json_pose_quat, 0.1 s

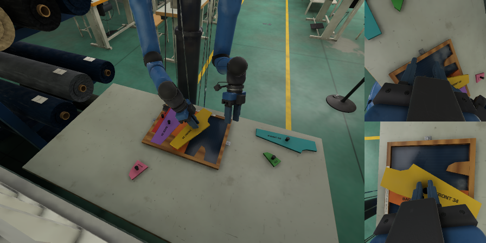R 502 128 81, -3 52 -85, 100 0 -4, 15. L 485 287 126, 49 8 -87, 61 -74 28, 42. Base. Camera 997 161 684, -63 -12 -76, -17 98 -1
{"right": {"position": [0.502, 0.128, 0.081], "rotation": [0.205, -0.686, -0.675, -0.178], "gripper": 0.015}, "left": {"position": [0.485, 0.287, 0.126], "rotation": [0.054, 0.898, 0.357, 0.254], "gripper": 0.042}, "base": [0.000, 0.000, 0.000]}

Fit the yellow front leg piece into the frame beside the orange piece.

{"right": {"position": [0.495, 0.146, 0.081], "rotation": [0.222, -0.631, -0.726, -0.158], "gripper": 0.000}}
